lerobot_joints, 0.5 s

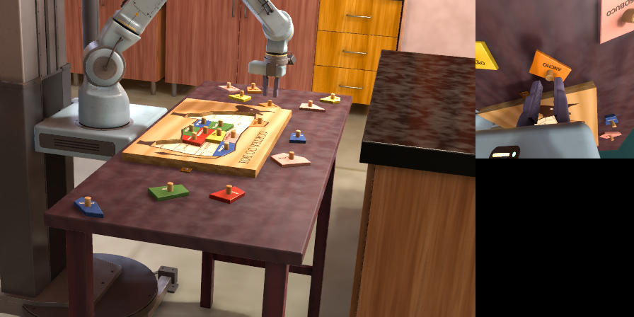R joints -27 32 -10 106 -5 50 97, 523 171 51, 0 1 -100, 99 -13 0, 20. Torso joints 466. Base. Camera 846 -1803 575, -20 92 -35, 97 23 5
{"j1.pos": -27.3, "j2.pos": 31.7, "j3.pos": -9.9, "j4.pos": 105.7, "j5.pos": -4.9, "j6.pos": 50.0, "j7.pos": 97.0, "grip.pos": 28, "t1.pos": 466.3, "forward.pos": 0.0, "left.pos": 0.0, "turn_left.pos": 0.0}

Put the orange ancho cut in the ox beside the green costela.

{"j1.pos": -27.2, "j2.pos": 33.2, "j3.pos": -9.6, "j4.pos": 106.6, "j5.pos": -3.6, "j6.pos": 47.1, "j7.pos": 97.4, "grip.pos": 28, "t1.pos": 466.3, "forward.pos": 0.0, "left.pos": 0.0, "turn_left.pos": 0.0}
